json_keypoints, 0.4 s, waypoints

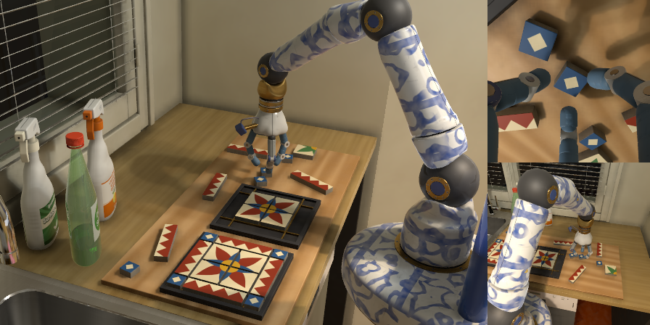R 517 -73 47, 0 0 -100, 64 -76 0, 40, tips 0 -28 147, 24 14 147, -24 14 147. Base. Camera -154 1077 725, 48 -75 -45, -83 -56 4
{"arm": {"points": [516.4, -72.6, 167.5, 497.5, -50.2, 47.3, 536.0, -95.8, 47.6], "thumb": [0.0, -27.6, 146.8], "index": [24.3, 14.1, 146.7], "middle": [-24.1, 14.0, 146.8]}, "base": [0.0, 0.0, 0.000]}

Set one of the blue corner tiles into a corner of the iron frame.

{"arm": {"points": [516.6, -72.9, 151.6, 500.4, -53.7, 31.5, 533.3, -92.7, 31.7], "thumb": [0.0, -22.6, 146.8], "index": [20.3, 11.0, 146.7], "middle": [-19.1, 11.0, 146.8]}, "base": [0.0, 0.1, 0.000]}
